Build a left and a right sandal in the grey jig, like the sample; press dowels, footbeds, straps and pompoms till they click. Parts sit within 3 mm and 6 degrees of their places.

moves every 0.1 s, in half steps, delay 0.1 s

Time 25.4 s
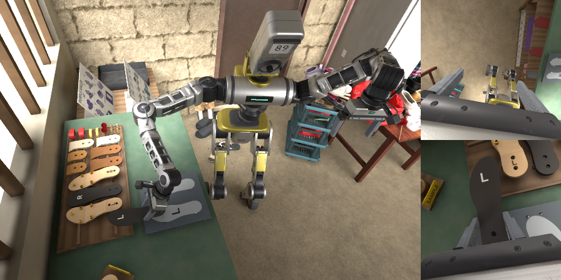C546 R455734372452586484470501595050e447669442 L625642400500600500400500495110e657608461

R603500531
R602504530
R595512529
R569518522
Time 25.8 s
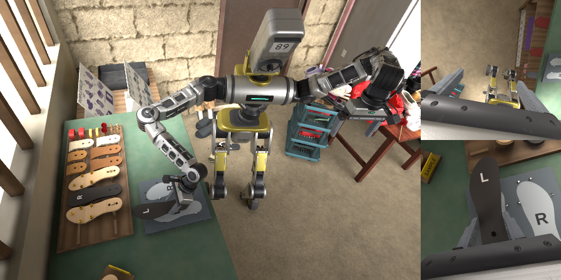C546 R478735380452587484470501595050e452670436 L625642400500600500400500495110e658607461

R541522512
R518514505
hold
R500500500
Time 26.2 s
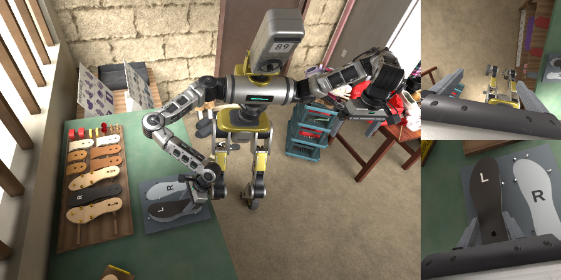C546 R488738383453587484470501595050e457673431 L625642400500600500400500495110e658607461

R500500500
R500502500
R500510500
R502518501499498502500
R502522501
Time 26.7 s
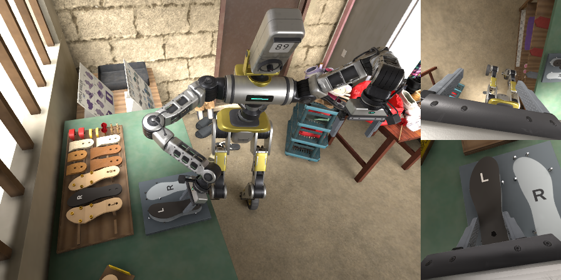C546 R489740383453587484470501595050e457673431 L625642400500600500400500495110e658607461

R500522500
R500522500
R500518500
R500510500
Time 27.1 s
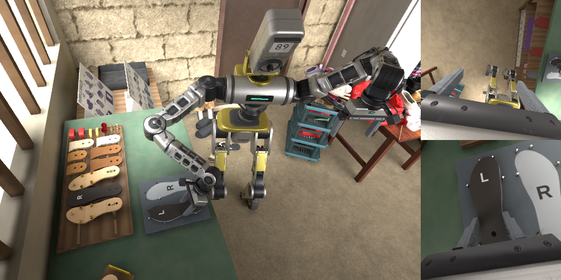C546 R489745383452586484469501595050e458676431 L625642400500600500400500495110e658607461

hold
hold
R500502500500500500517
hold
hold
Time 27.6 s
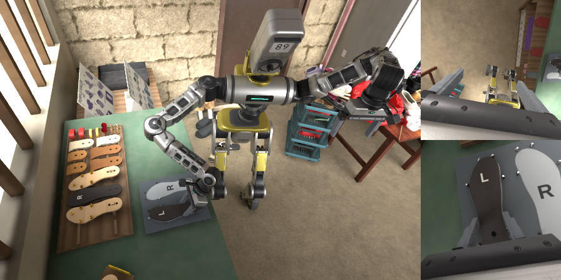C546 R489745383452586484469501595052e458676431 L625642400500600500400500495110e658607461

hold
R500500500
R500488500
R496474500
R478464500501500498500
